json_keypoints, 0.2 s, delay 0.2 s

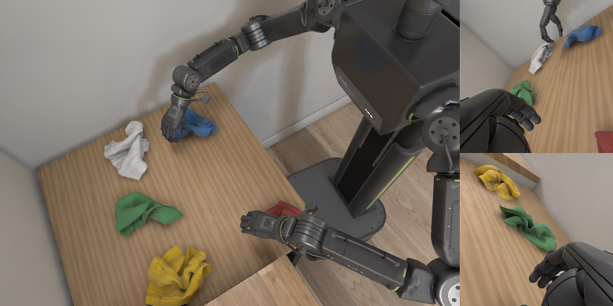R 580 -258 909, 10 7 -99, 81 58 12, 29, tips 13 21 104, 18 61 105, 3 64 105, -11 63 102, -23 65 92. L 468 145 942, 12 -13 -98, -66 73 -17, 50, tips 13 -8 105, 18 -71 105, 4 -71 105, -11 -71 102, -23 -73 92. Base. Camera 567 368 1802, -11 -48 -87, -92 38 -9
{"right": {"points": [568.2, -266.9, 1028.4, 560.3, -272.2, 906.3, 600.0, -243.8, 912.4], "thumb": [12.9, 20.7, 103.8], "index": [17.8, 61.2, 105.3], "middle": [3.1, 63.9, 105.2], "ring": [-10.5, 63.1, 102.1], "little": [-23.4, 64.6, 91.6]}, "left": {"points": [453.7, 160.0, 1060.3, 444.7, 170.2, 936.1, 490.5, 118.9, 948.1], "thumb": [12.6, -8.3, 104.6], "index": [17.7, -70.7, 105.5], "middle": [3.6, -70.7, 105.2], "ring": [-10.7, -71.4, 102.0], "little": [-23.1, -72.8, 91.6]}, "base": [0.0, 0.0, 0.000]}

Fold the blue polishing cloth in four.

{"right": {"points": [600.5, -337.8, 1011.8, 592.5, -342.9, 890.5, 627.2, -321.2, 894.2], "thumb": [13.9, 28.8, 102.8], "index": [17.8, 54.6, 104.9], "middle": [3.1, 60.3, 104.6], "ring": [-10.5, 60.0, 102.1], "little": [-23.3, 61.9, 91.6]}, "left": {"points": [453.9, 160.0, 1060.1, 444.7, 170.2, 935.9, 490.6, 118.9, 948.0], "thumb": [12.9, -8.5, 104.6], "index": [17.5, -70.1, 105.5], "middle": [3.6, -70.5, 105.1], "ring": [-10.8, -70.6, 101.8], "little": [-22.8, -72.4, 91.7]}, "base": [-0.1, 0.0, 0.000]}
